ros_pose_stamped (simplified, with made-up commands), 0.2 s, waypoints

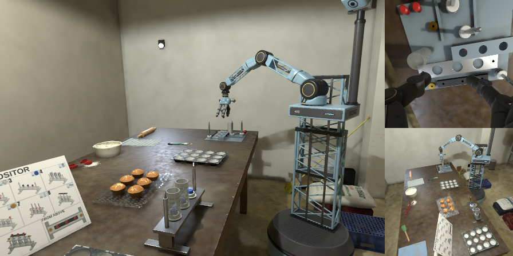R 5 -838 200, 0 1 -100, 97 26 1, 65, tips 0 -45 176, 30 125 156, 0 43 178, -30 123 159. Base. Camera 1834 722 566, -65 -73 -20, -74 67 -3
pose: {position: {x: 0.0048, y: -0.8380, z: 0.1995}, orientation: {x: -0.608, y: -0.794, z: -0.005, w: 0.001}}
gripper: {position: 0.0649}
thumb: {thumb_x: 0.0000, thumb_y: -0.0454, thumb_z: 0.1756}
index: {index_x: 0.0303, index_y: 0.1250, index_z: 0.1565}
middle: {middle_x: 0.0000, middle_y: 0.0428, middle_z: 0.1779}
ring: {ring_x: -0.0303, ring_y: 0.1227, ring_z: 0.1588}
base: {forward: 0.0000, left: 0.0000, turn_left: 0.000}

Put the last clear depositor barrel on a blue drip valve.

pose: {position: {x: -0.0421, y: -0.8492, z: 0.1802}, orientation: {x: -0.619, y: -0.786, z: -0.003, w: 0.000}}
gripper: {position: 0.0659}
thumb: {thumb_x: 0.0000, thumb_y: -0.0461, thumb_z: 0.1756}
index: {index_x: 0.0303, index_y: 0.1260, index_z: 0.1563}
middle: {middle_x: 0.0000, middle_y: 0.0437, middle_z: 0.1778}
ring: {ring_x: -0.0303, ring_y: 0.1252, ring_z: 0.1564}
base: {forward: -0.0001, left: 0.0000, turn_left: 0.001}
